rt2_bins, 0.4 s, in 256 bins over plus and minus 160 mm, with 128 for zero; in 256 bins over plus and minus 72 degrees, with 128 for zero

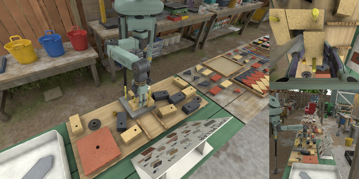R 812 -89 127, 0 0 -100, 91 42 0, 54. Base. Camera 1303 -182 715, -70 9 -70, 12 99 1

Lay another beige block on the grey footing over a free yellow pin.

0 129 128 100 128 128 128 161 128 128 128
